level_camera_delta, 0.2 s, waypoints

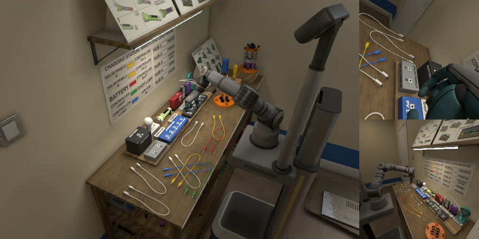R 64 773 1112, 3 100 -7, -88 0 -47, 12, tips 14 22 91, 15 57 92, 6 36 62. Base. Camera 1002, 0 60 80, 100 0 0

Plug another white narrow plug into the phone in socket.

R504502506496522498501t500500500i500500500m500500499 B500500500
